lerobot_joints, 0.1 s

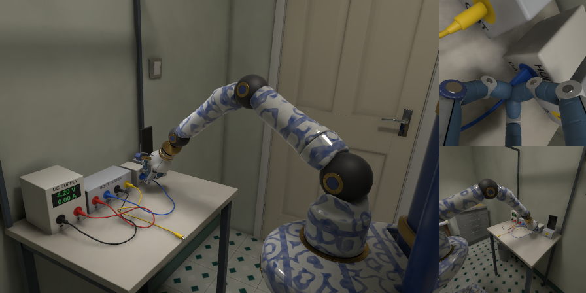R joints 45 59 15 75 -14 11 58, 656 -399 41, 55 -26 -79, -3 -96 29, 0, tips 0 -9 133, 5 3 131, -8 6 134. Torso joints 542. Base. Camera 287 668 564, 8 -94 -33, -99 -11 5
{"j1.pos": 44.7, "j2.pos": 58.5, "j3.pos": 14.5, "j4.pos": 74.9, "j5.pos": -14.2, "j6.pos": 11.1, "j7.pos": 58.2, "grip.pos": 0, "thumb_x.pos": 0.0, "thumb_y.pos": -8.9, "thumb_z.pos": 133.2, "index_x.pos": 4.7, "index_y.pos": 3.0, "index_z.pos": 130.7, "middle_x.pos": -8.2, "middle_y.pos": 5.7, "middle_z.pos": 133.7, "t1.pos": 542.0, "forward.pos": 0.0, "left.pos": 0.0, "turn_left.pos": 0.0}

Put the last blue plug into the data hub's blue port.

{"j1.pos": 45.0, "j2.pos": 58.0, "j3.pos": 14.5, "j4.pos": 76.1, "j5.pos": -14.1, "j6.pos": 10.2, "j7.pos": 58.1, "grip.pos": 1, "thumb_x.pos": 0.0, "thumb_y.pos": 5.0, "thumb_z.pos": 122.4, "index_x.pos": -9.0, "index_y.pos": -5.0, "index_z.pos": 119.0, "middle_x.pos": 9.0, "middle_y.pos": -5.2, "middle_z.pos": 117.7, "t1.pos": 542.0, "forward.pos": 0.2, "left.pos": -0.1, "turn_left.pos": 0.0}
